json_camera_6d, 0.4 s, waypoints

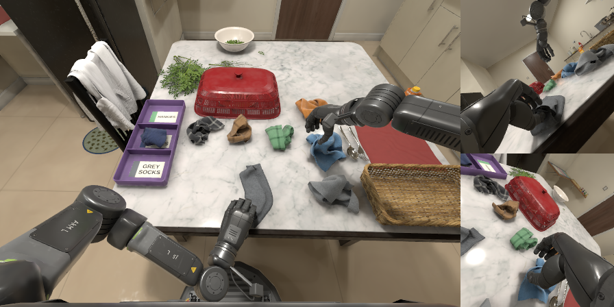R 272 -60 647, 0 60 80, -34 -75 56, 40, tips 15 20 124, 21 74 125, 4 74 125, -12 75 122, -28 77 109. L 59 181 622, 31 -13 94, -29 93 22, 16, tips 15 -32 124, 21 -62 126, 4 -63 125, -13 -63 122, -28 -65 110. Base. Head 0 52. Camera 644, 0 -60 -80
{"right": {"position": [0.272, -0.060, 0.647], "rotation": [-0.940, 0.275, -0.201, -0.340, -0.752, 0.564], "gripper": 0.040, "thumb": [0.015, 0.020, 0.124], "index": [0.021, 0.074, 0.125], "middle": [0.004, 0.074, 0.125], "ring": [-0.012, 0.075, 0.122], "little": [-0.028, 0.077, 0.109]}, "left": {"position": [0.059, 0.181, 0.622], "rotation": [0.907, 0.340, -0.249, -0.288, 0.931, 0.223], "gripper": 0.016, "thumb": [0.015, -0.032, 0.124], "index": [0.021, -0.062, 0.126], "middle": [0.004, -0.063, 0.125], "ring": [-0.013, -0.063, 0.122], "little": [-0.028, -0.065, 0.110]}, "base": [0.000, 0.000, 0.000], "head": [0.001, 0.906]}

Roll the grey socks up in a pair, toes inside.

{"right": {"position": [0.272, -0.060, 0.648], "rotation": [-0.941, 0.275, -0.198, -0.339, -0.750, 0.568], "gripper": 0.040, "thumb": [0.015, 0.020, 0.124], "index": [0.021, 0.074, 0.125], "middle": [0.004, 0.074, 0.125], "ring": [-0.012, 0.074, 0.122], "little": [-0.028, 0.076, 0.109]}, "left": {"position": [0.056, 0.186, 0.624], "rotation": [0.907, 0.335, -0.255, -0.303, 0.940, 0.156], "gripper": 0.005, "thumb": [0.016, -0.042, 0.122], "index": [0.021, -0.056, 0.124], "middle": [0.004, -0.061, 0.125], "ring": [-0.012, -0.057, 0.122], "little": [-0.028, -0.059, 0.109]}, "base": [0.000, 0.000, 0.000], "head": [-0.001, 0.904]}
